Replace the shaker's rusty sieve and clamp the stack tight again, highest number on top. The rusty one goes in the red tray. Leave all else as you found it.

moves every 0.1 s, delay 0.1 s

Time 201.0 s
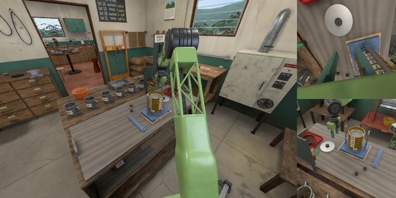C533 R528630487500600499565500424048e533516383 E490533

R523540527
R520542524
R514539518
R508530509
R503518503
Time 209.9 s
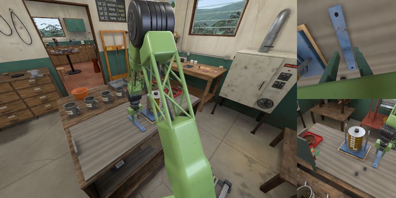C533 R471659409500600500424500435041e497498353 E490533

R500508500
R499517500
R499521501
R500518501
R500512501
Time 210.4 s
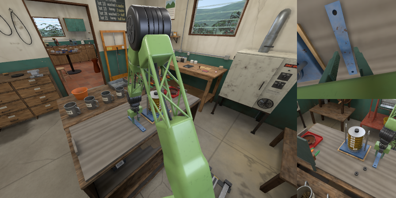C533 R471665409500600500424500435041e495502357 E490533

R500506500
R500502499
R500501500
R500501500500500500460
R500500500
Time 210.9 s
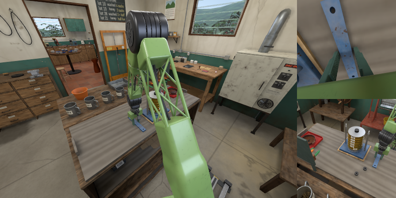C533 R471669409500600500424500435041e494504360 E490533

hold
hold
hold
hold
hold
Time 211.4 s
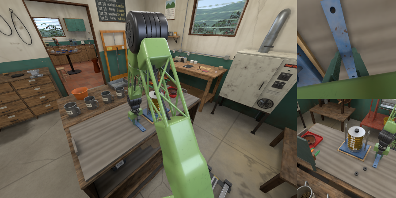C533 R471669409500600500424500435032e494504360 E490533

hold
R500494500
R500487500
R501477500500499500500
R501467501500497500500
R504457502500489500500
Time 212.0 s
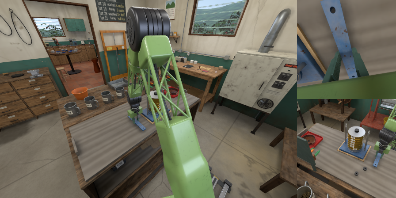C533 R471662409500600500425500434031e497499353 E490533

R508452503500480500500
R511451505500476500500
R514451506500476500500
R515451506500476500500
R516451506500476500500
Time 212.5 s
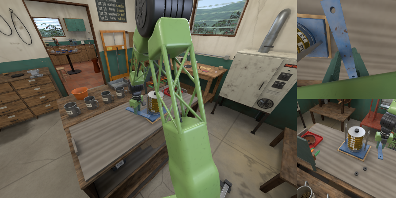C533 R477636412500600500457500410031e508487337 E490533

R517452508500476500500
R519454510500476500500
R521456514500476500500
R523458517500476500500
R527464523500476500500
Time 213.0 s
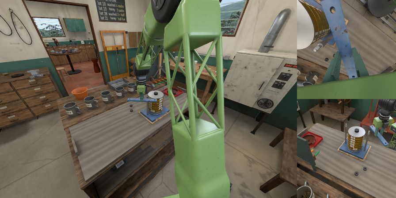C533 R488610417500600499503499400031e518481327 E490533

R529472528501475500500
R531483534501475500500
R532492536500476500500
R531503538500477500500
R528509536501478500500
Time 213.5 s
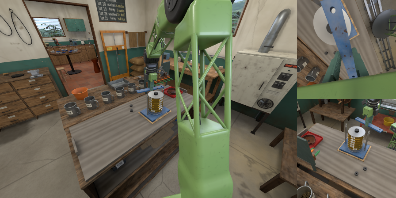C533 R505600435500600499548500412031e525484336 E490533

R521512526501485499500
R513513516500493499500
R505507507500497500500
R501501502
hold
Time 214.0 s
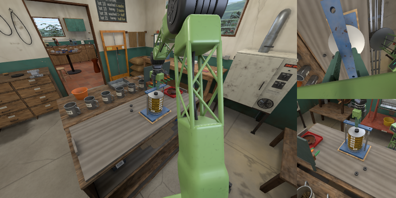C533 R513606445500600499565500424031e527488344 E490533

hold
hold
hold
R500503500
R500508500
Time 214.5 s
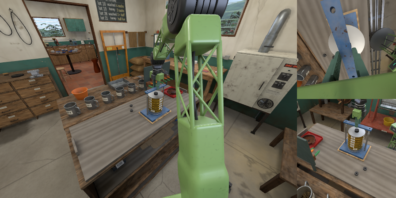C533 R513606445500600500565500424031e527488344 E490533

R500511500
R500512499
R500513499
R500512500
R500506500
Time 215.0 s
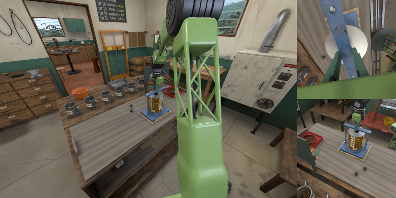C533 R513614445500600500565500424031e526490348 E490533

hold
hold
R500501500500500500510
hold
hold
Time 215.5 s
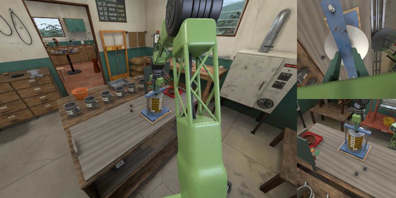C533 R513615445500600500565500424035e526490348 E490533

hold
R500498500
R500491500
R499483500
R492479502
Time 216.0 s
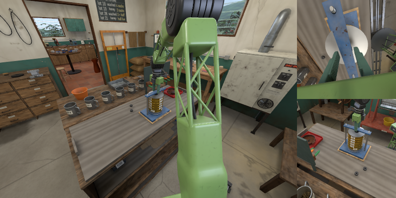C533 R513612445500600500565500424042e526490347 E490533

R483481506
R469488512
R458497515
R454511517
R456522517
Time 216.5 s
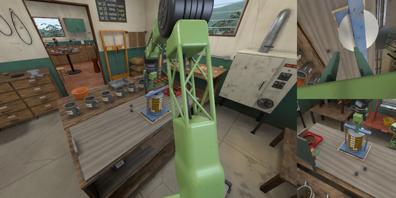C533 R497606451500600500565500424042e521491348 E490533

R460532516500499500500
R464536514
R467538513
R467540513
R467540513
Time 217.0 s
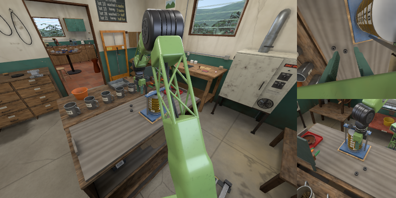C533 R475627460501600499565499424042e505505365 E490533

R468540514501499501500
R468540514
R468540513
R470541512
R476540510
